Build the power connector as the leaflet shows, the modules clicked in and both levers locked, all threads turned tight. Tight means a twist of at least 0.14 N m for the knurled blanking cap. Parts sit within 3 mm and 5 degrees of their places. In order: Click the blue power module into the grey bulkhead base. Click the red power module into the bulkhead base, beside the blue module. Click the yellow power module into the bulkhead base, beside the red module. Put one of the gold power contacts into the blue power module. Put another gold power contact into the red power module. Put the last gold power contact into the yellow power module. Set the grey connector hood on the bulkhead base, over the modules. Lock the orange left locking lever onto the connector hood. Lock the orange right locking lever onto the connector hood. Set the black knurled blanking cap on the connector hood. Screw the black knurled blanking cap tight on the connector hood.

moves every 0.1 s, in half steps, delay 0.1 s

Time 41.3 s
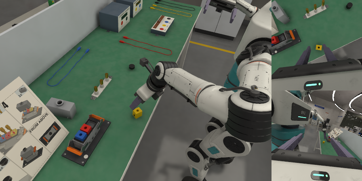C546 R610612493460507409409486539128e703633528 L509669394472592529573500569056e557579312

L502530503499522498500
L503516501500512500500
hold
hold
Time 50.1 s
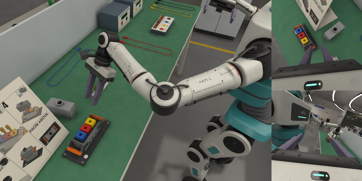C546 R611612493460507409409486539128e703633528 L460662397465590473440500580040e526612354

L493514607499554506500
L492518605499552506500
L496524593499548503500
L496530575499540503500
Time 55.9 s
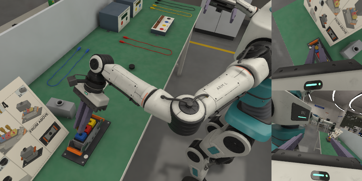C546 R611612493460507409409486539128e703633528 L454661355465588467430500572016e536603330

L500524500
L500518500
L500512500
L499508498
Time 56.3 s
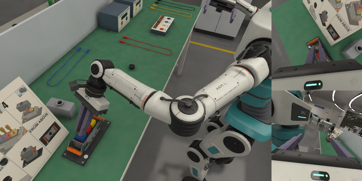C546 R611612493460507409409486539128e703633528 L454666355465588467431500572016e536603330

hold
hold
L499502498
hold
hold
hold
L500500500
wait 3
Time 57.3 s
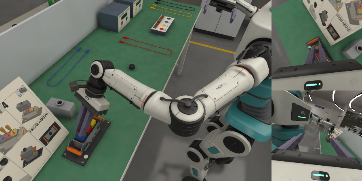C546 R611612493460507409409486539128e703633528 L454666355465588467431500572016e536603330

L500500500500500500515
hold
hold
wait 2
L498486501500502500500
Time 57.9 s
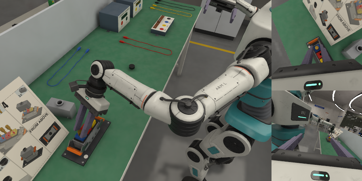C546 R611612493460507409409486539128e703633528 L454666355465588467431500572031e536603330

L501464504500504500509
L504458534500510500500
L507472578500520500500
L509488605500526500500
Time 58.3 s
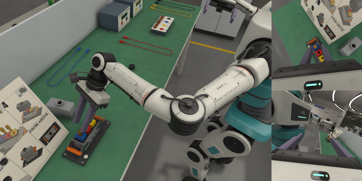C546 R611612493460507409409486539128e703633528 L455658364462588470437500578040e535604332

L510496610500528500500
L510502610500528500500
L511504611500528500500
L511508611500528500500
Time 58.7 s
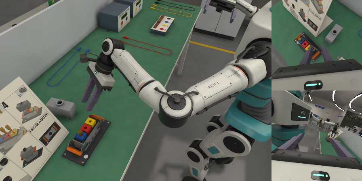C546 R611612493460507409409486539128e703633528 L458658388457588479455500590040e530609342

L511510611500528500500
L511512609500528500500
L511514609500528500500
L511518609500526500500
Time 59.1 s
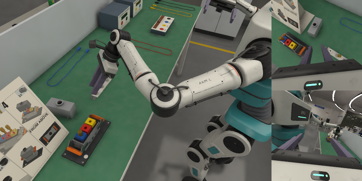C546 R611612493460507409409486539128e703633528 L461661413453588488476500597040e526614355

L511522609500526500500
L510524600503526501500
L510530585503524501500
L507530563500518500500
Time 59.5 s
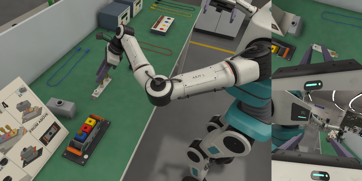C546 R611612493460507409409486539128e703633528 L463667435452588497495500600040e524618368

L503528537500512500500
L501520516500508500500
hold
hold
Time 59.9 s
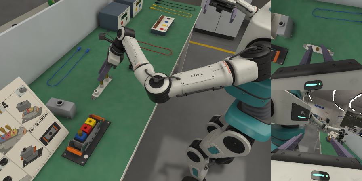C546 R611612493460507409409486539128e703633528 L464671440452588500501501600040e525620371

L502502499
L503512501
L502522503
L502528503
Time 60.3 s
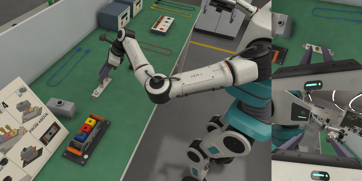C546 R611612493460507409409486539128e703633528 L464673440452588500501501600040e525621371

L501528502
L500524500
L500516500
L500508500
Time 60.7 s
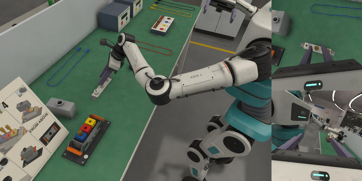C546 R610612493460507409409486539128e703633528 L464679441452588500501501600040e526623372

hold
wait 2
L501498497
L501498494501500502468
hold
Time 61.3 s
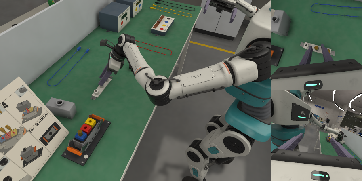C546 R611612493460507409409486539128e703633528 L464679440452588500501500600040e526623371

hold
hold
hold
hold
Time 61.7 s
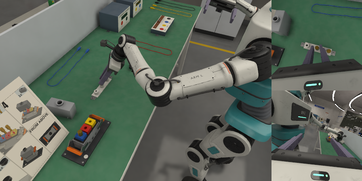C546 R611612493460507409409486539128e703633528 L464679440452588500501500600016e526623370

L500496500
L500476500
L499448496500496500500
L499430477502488499500
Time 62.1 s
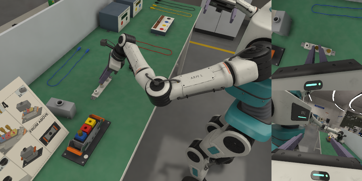C546 R610612493460507409409486539128e703633528 L464675440452588500501500600016e525621370

L496426455501480497500
L493438430499476498500
L493458412500474500500
L491470402500472500500
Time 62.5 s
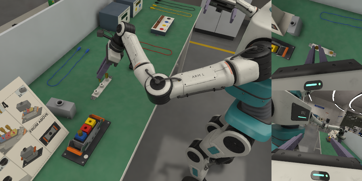C546 R611612494460507409409486539128e703633528 L463661428453588493485500599016e524615363

L492476399499472498500
L493480398497472499500
L493482398498472501500
L492486396500472500500
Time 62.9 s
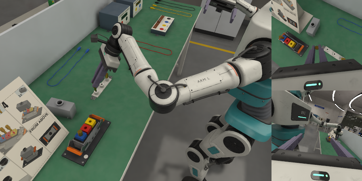C546 R611612493460507409409486539128e703633528 L461655405455588483465500594016e527612350

L490488397500472500500
L492492399499472498500
L493492398500472500500
L493498401500474500500
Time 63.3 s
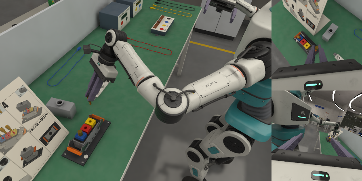C546 R610612493460507409409486539128e703633528 L459653383460588474445500584016e531607339

L494502410500476500500
L496508430500480500500
L497514453498486501500
L499518477
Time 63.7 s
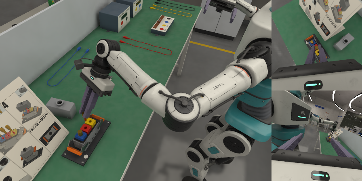C546 R611612493460507409409486539128e703633528 L458654365465588468432499573016e534604333

L498516494
L500510500
L501506502
hold
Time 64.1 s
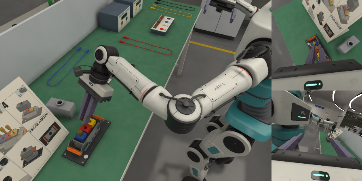C546 R610612493460507409409486539128e703633528 L458657363465588467431500572016e534604332

hold
hold
L500508500
L500518500
L500524500
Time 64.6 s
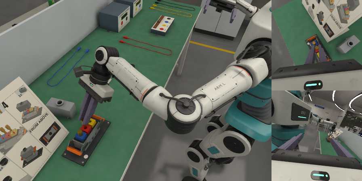C546 R611612493460507409409486539128e703633528 L458659363465588467431500572016e535605332

L501524502
L500524500
L500524500
L500518500
